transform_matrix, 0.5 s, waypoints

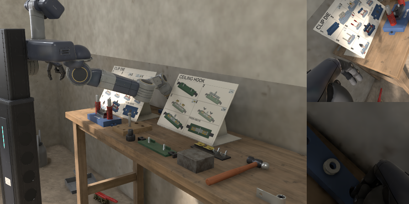R 689 -302 22, -4 -13 -99, 97 -26 0, 0, tips 21 44 80, 18 46 124, 6 44 74, -10 41 66, -22 39 60. L 402 421 201, 0 0 -100, -64 77 0, 46, tips 15 -16 124, 24 -77 125, 6 -77 125, -10 -40 66, -21 -39 60. Base. Camera -852 -1389 526, 76 62 -22, 63 -77 0
right matrix: 0.259 0.965 -0.038 0.689 0.956 -0.262 -0.129 -0.302 -0.135 -0.003 -0.991 0.022; gripper: 0.000; thumb: 0.021 0.044 0.080; index: 0.018 0.046 0.124; middle: 0.006 0.044 0.074; ring: -0.010 0.041 0.066; little: -0.022 0.039 0.060
left matrix: -0.766 -0.642 -0.002 0.402 -0.642 0.766 0.004 0.421 -0.001 0.004 -1.000 0.201; gripper: 0.046; thumb: 0.015 -0.016 0.124; index: 0.024 -0.077 0.125; middle: 0.006 -0.077 0.125; ring: -0.010 -0.040 0.066; little: -0.021 -0.039 0.060
base: 0.000 0.000 0.000

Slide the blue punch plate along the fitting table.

right matrix: 0.281 0.959 -0.034 0.695 0.954 -0.283 -0.101 -0.299 -0.107 -0.004 -0.994 0.039; thumb: 0.021 0.044 0.081; index: 0.017 0.051 0.126; ring: -0.010 0.040 0.067; little: -0.022 0.039 0.059
left matrix: -0.766 -0.642 -0.003 0.402 -0.642 0.766 0.004 0.421 -0.001 0.005 -1.000 0.201; ring: -0.010 -0.040 0.065
